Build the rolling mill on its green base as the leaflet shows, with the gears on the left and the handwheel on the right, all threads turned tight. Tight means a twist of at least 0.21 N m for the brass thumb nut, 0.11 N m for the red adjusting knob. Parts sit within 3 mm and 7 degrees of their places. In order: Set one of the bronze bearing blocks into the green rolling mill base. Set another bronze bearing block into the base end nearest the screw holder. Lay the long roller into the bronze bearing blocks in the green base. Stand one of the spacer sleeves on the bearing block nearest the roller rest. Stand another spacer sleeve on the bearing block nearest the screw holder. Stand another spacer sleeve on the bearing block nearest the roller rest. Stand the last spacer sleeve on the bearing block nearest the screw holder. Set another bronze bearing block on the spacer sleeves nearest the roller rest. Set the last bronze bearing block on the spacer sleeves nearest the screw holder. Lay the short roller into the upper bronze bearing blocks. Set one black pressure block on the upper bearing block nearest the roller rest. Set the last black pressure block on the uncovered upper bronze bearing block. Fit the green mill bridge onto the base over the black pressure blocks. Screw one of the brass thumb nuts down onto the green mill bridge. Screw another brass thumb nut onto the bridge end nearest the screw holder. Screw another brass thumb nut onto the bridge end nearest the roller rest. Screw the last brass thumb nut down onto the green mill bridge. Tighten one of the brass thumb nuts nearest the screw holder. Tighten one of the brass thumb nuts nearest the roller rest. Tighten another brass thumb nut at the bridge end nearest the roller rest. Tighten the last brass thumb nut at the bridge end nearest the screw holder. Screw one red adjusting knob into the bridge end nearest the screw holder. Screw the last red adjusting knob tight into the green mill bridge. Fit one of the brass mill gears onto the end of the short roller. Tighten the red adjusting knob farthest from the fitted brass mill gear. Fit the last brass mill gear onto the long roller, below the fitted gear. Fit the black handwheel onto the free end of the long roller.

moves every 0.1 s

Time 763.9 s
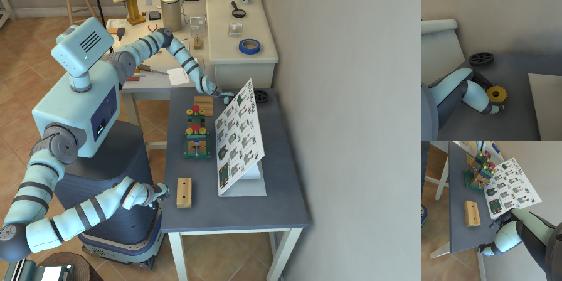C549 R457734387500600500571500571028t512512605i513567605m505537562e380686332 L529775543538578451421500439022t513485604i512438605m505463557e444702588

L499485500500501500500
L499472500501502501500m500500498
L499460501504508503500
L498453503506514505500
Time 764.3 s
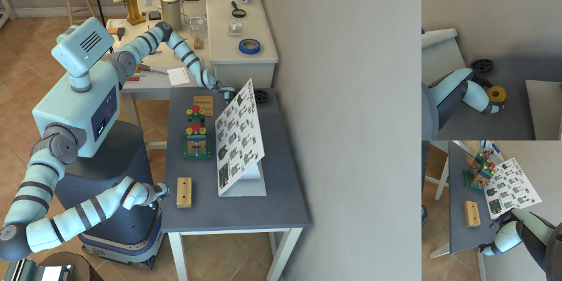C549 R457734387500600500571500571028t512512605i513567605m505537562e380686332 L529764543533581451418500443022t513485604i512437605m505463555e443692589

L497459504507517507500m500499498
L497468503508519507500
L498475503509521506500
L498479502510522505500
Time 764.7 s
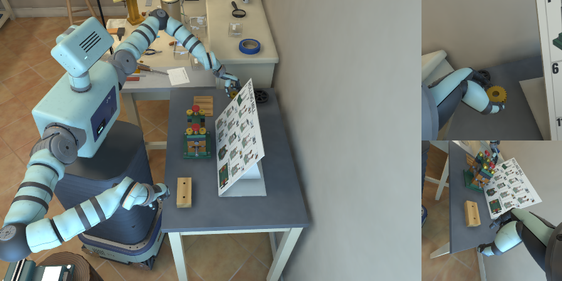C549 R457734387500600500571500571028t512512605i513567605m505537562e380686332 L527750544511589456405496468022t513485604i512437605m505462553e441679589

L497480502511524504500
L495481501513528503500
L493483499515534502500
L491485497516539501500t501478495
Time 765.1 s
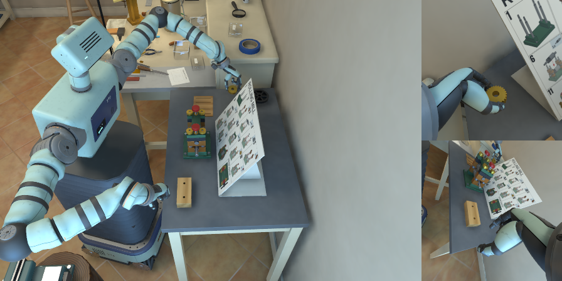C549 R457734387500600500571500571028t512512605i513567605m505537562e380686332 L526744546494595470400494503022t513485604i512437605m505462553e441677588

L489488496516542498500
L488492495515543495500
L487497493512543493500
L485502491510543493500
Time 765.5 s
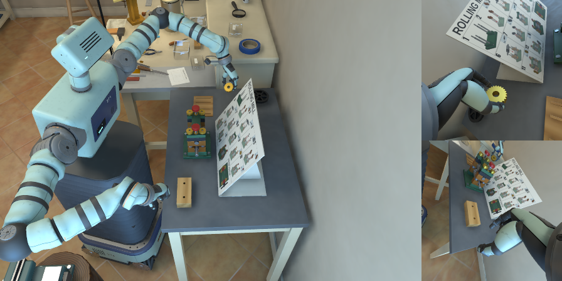C549 R457734387500600500571500571028t512512605i513567605m505537562e380686332 L521740545489599500421491561023t513485605i512438605m505462553e443678588

L484505489507544492500
L483508488505544492500
L482510487503544492500
L480512486501545492500e506509498
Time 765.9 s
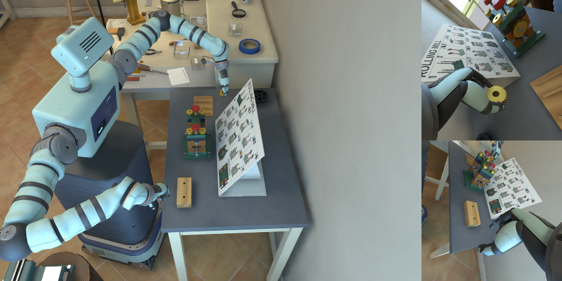C549 R457734387500600500571500571028t512512605i513567605m505537562e380686332 L514744539509599512483490598023t513485605i512438605m505462553e444681587

L479515484500545491500t500477494e508510497
L479516483499544491500
L477515483498543490500
L476515482497543489500
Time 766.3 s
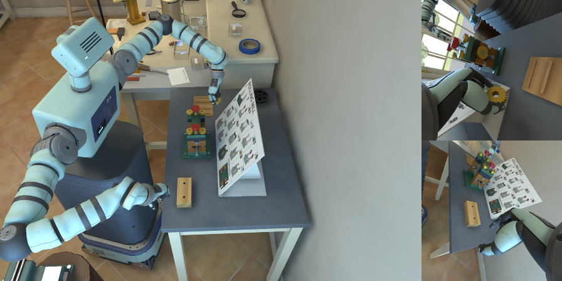C549 R457734387500600500571500571028t512512605i513567605m505537562e380686332 L505752531528596497547489587022t512485604i512437605m505462553e447686587

L475514482495542487500
L474513482492541485500
L473511483488540484500
L473510483485537484500e494508504
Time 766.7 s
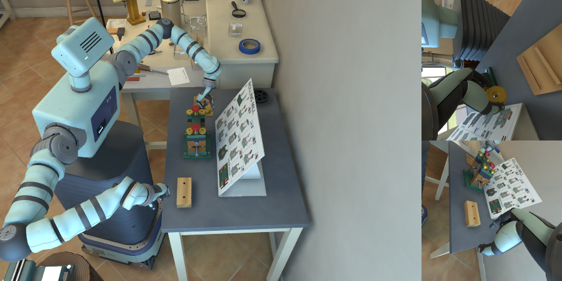C549 R457734387500600500571500571028t512512605i513567605m505537562e380686332 L494758522537586465587481545022t512485604i512437605m505462553e446691588

L475508484484532485500e495508503
L478506486483528488500e495512503
L483504487485522491500e498515501
L487504488487516494500e497520501
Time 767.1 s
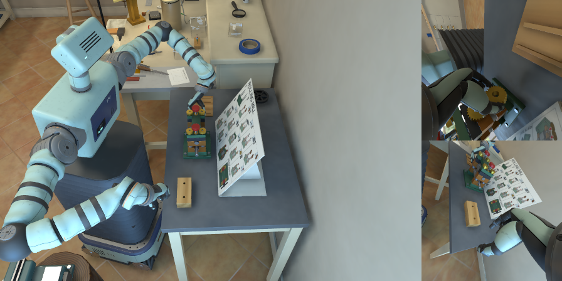C549 R457734387500600500571500571028t512512605i513567605m505537562e380686332 L485761514529566431595470511022t512485604i512437605m505462553e444695589

L491503491491511496500e499521499
R499498500 L495501494495505498500e499515499
L498500496e500510499
L499498498500500500500e500508499
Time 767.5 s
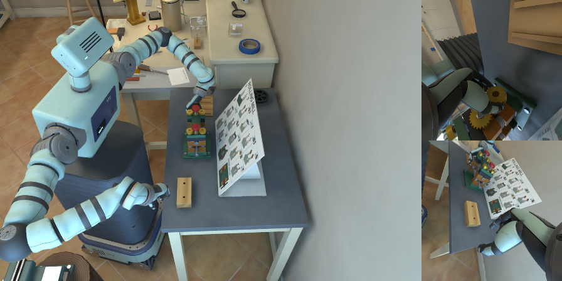C549 R457733387500600500571500571028t512512605i513567605m505537562e380686332 L482762511524558422594467504022t512485604i512437605m505462553e443702589

L499498499e500507499
Le500506499
hold
hold
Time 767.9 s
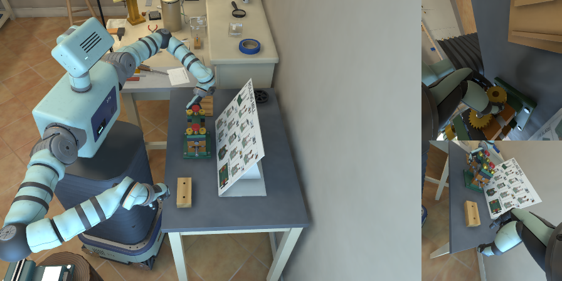C549 R457734387500600500571500571028t512512605i513567605m505537562e380686332 L482762511524559423594467504022t512485604i512437605m505462553e442704589

L499498499
L499498498e500506499
L499498497e499510499
L499498497e500509498
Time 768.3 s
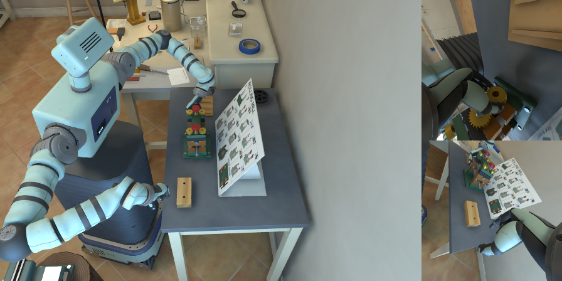C549 R457734387500600500571500571028t512512605i513567605m505537562e380686332 L482762510524559423594467504022t512485604i512437605m505462553e442706589

L500498497
L499498497
L499499497
L499498497
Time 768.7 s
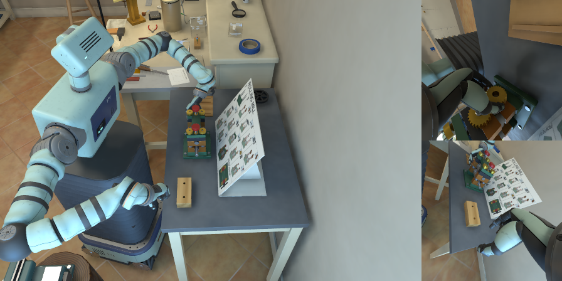C549 R457734387500600500571500571028t512512605i513567605m505537562e380686332 L483762508524559423594467504022t512485604i512437605m505462553e442707588

L499498498
hold
hold
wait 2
L499498494
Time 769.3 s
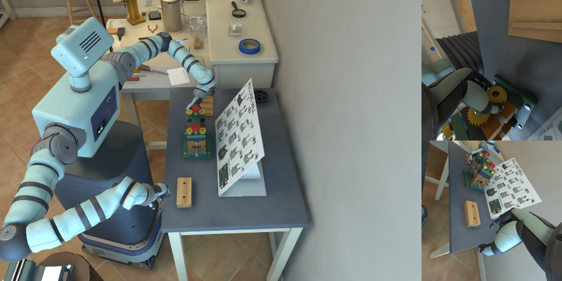C549 R457734387500600500571500571028t512512605i513567605m505537562e380686332 L483762508524559423594467504022t512485604i512437605m505462553e442707588

L499498489
L499498491
L499498495
hold
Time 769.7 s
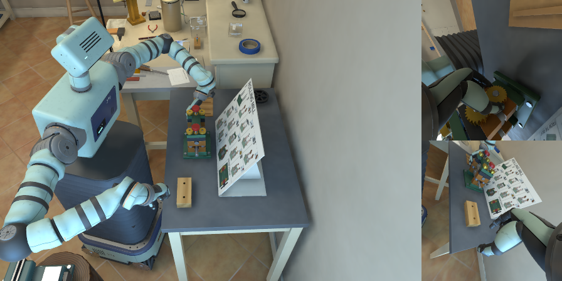C549 R457734387500600500571500571028t512512605i513567605m505537562e380686332 L483762505524559423594467504022t512485604i512437605m505462553e444709587

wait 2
Lt501483496i502517496
Lt500494499i501506499
Lt500501500i500499500
Li500499500
Lt500502500i500498500
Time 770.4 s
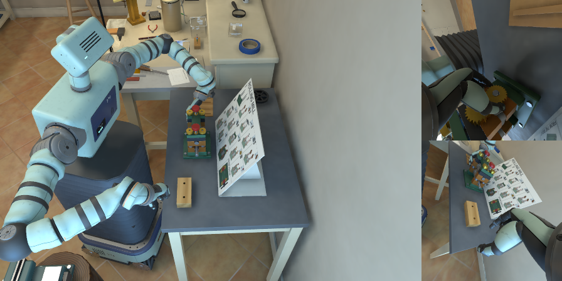C549 R457733387500600500571500571028t512512605i513567605m505537562e380686332 L483762504524559423594467504025t513487604i512436605m505462553e444709587

Lt499502500i500498500
Lt499506500i500495500m500500501
Lt499508500i500491500m500501505
Lt499508500i500491500m500500505
